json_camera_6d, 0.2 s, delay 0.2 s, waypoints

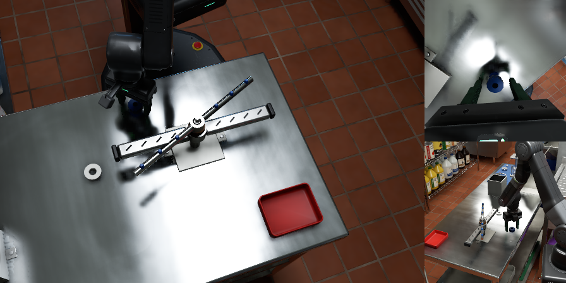R -197 -94 1095, -8 41 91, -91 -41 11, 62. Camera 985, 8 -42 -90
{"arm": {"position": [-0.197, -0.094, 1.095], "rotation": [-0.413, 0.816, -0.404, -0.907, -0.406, 0.108], "gripper": 0.062}}

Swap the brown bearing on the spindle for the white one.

{"arm": {"position": [-0.176, -0.114, 1.026], "rotation": [-0.396, 0.755, -0.522, -0.909, -0.401, 0.109], "gripper": 0.062}}
